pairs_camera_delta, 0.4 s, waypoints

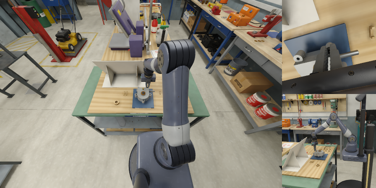R 56 -69 807, 0 59 81, 100 -1 1, 8. Base. Head 0 54. Camera 714, 0 -58 -81

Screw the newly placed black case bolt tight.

position x=+3 y=+0 z=-1 rotation rx=+0.1 ry=+15.7 rz=+21.5 grip=+15 | base forward=+0 left=+0 turn_left=+0.0
